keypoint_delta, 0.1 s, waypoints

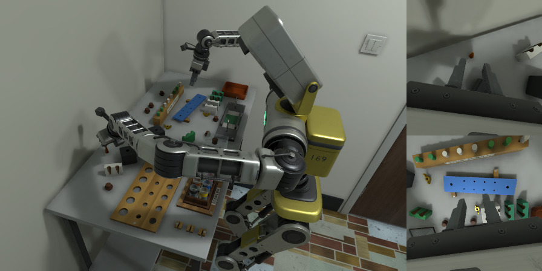R -3 661 1181, -20 98 4, 22 0 98, 32. L -310 748 835, -39 81 44, 74 0 67, 32. Base. Camera 833, 4 64 77, 100 -6 0

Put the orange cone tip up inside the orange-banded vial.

R499500499501499500501500500 L494503504494498500496498498 B500500500
